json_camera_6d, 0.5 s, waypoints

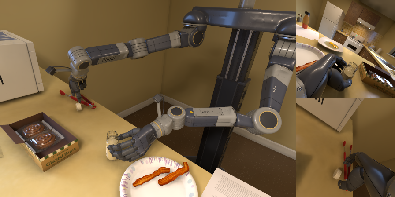R -330 -10 824, -3 88 48, -54 -42 73, 55, tips 15 12 124, 24 82 125, 7 82 125, -10 40 66, -21 39 60. L -110 149 586, -94 25 22, 12 -36 93, 36, tips 15 -22 124, 21 -73 125, 4 -72 125, -12 -67 121, -28 -68 109. Camera 1380, 6 -88 -46
{"right": {"position": [-0.330, -0.010, 0.824], "rotation": [-0.840, 0.243, -0.486, -0.542, -0.417, 0.729], "gripper": 0.055, "thumb": [0.015, 0.012, 0.124], "index": [0.024, 0.082, 0.125], "middle": [0.007, 0.082, 0.125], "ring": [-0.010, 0.040, 0.066], "little": [-0.021, 0.039, 0.060]}, "left": {"position": [-0.110, 0.149, 0.586], "rotation": [-0.308, -0.900, -0.307, 0.120, -0.357, 0.926], "gripper": 0.036, "thumb": [0.015, -0.022, 0.124], "index": [0.021, -0.073, 0.125], "middle": [0.004, -0.072, 0.125], "ring": [-0.012, -0.067, 0.121], "little": [-0.028, -0.068, 0.109]}}

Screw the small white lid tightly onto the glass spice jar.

{"right": {"position": [-0.331, 0.031, 0.845], "rotation": [-0.840, 0.242, -0.486, -0.542, -0.418, 0.729], "gripper": 0.043, "thumb": [0.015, 0.020, 0.124], "index": [0.024, 0.075, 0.124], "middle": [0.006, 0.075, 0.124], "ring": [-0.010, 0.040, 0.064], "little": [-0.022, 0.039, 0.058]}, "left": {"position": [-0.110, 0.150, 0.586], "rotation": [-0.307, -0.901, -0.307, 0.119, -0.356, 0.927], "gripper": 0.021, "thumb": [0.015, -0.051, 0.115], "index": [0.020, -0.055, 0.120], "middle": [0.004, -0.062, 0.122], "ring": [-0.012, -0.064, 0.121], "little": [-0.028, -0.068, 0.109]}}
